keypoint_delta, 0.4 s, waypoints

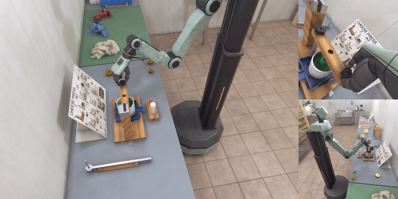R -192 911 942, -1 100 0, -78 -1 -62, 18, tips 18 30 148, 21 81 150, 8 54 84, -13 50 74. Base. Camera 1969, -2 75 66, 100 3 0

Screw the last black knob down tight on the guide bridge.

R500499500504500503497500498t503497500i499504500m500500500r500500500 B500500500
